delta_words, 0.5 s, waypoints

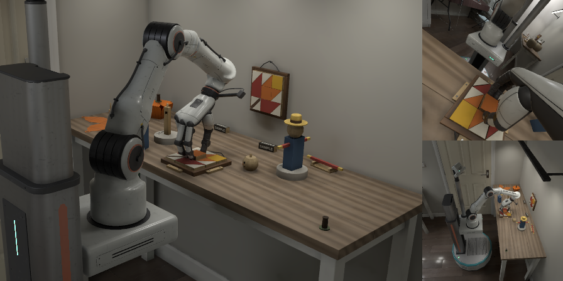R -34 653 1832, 0 100 0, -72 0 -70, 45, tips 21 32 176, 34 98 178, 9 98 178, -15 61 80, -31 59 72. Base. Camera 1499, 1 32 95, 100 -3 0

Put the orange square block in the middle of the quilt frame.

R left 1 down 1 near 1 open 3t500499500i500502500m500502500r500500500l501500500
